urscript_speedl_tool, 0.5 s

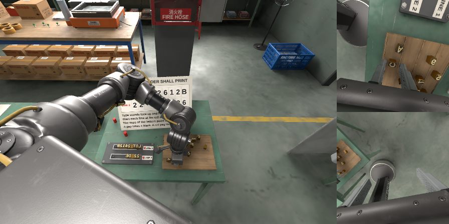R 463 347 119, 0 100 0, 88 0 -47, 110. L 39 695 288, 0 100 0, 5 0 100, 33. Base. Head 28 50. Camera 743, 0 77 64, 100 0 0

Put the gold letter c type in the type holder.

speedl(in_tool([0.000, 0.000, 0.000, 0.00, 0.00, 0.00]), a=5) # right
rq_move(0) # right
speedl(in_tool([-0.001, 0.000, 0.038, 0.00, 0.00, 0.02]), a=5) # left
rq_move(179) # left
set_base([0.000, 0.000, 0.000])
set_head([0.00, 0.00])
